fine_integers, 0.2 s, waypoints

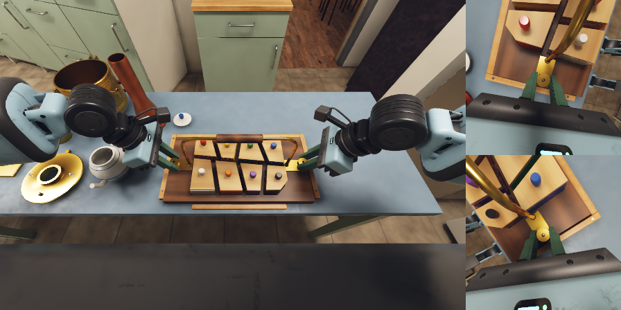R 443 -189 785, 15 39 -91, 93 -37 0, 23. L 444 158 786, 3 -40 -92, -100 -6 -1, 24. Base. Head 0 58. Camera 211 0 1199, 52 0 -85, 0 -100 0
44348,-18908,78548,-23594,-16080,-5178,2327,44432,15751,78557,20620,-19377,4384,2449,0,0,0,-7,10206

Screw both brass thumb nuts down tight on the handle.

44121,-18732,78504,-28757,-7342,-5999,11,44622,15633,78556,12161,-24748,2611,0,8,-40,0,-140,10136
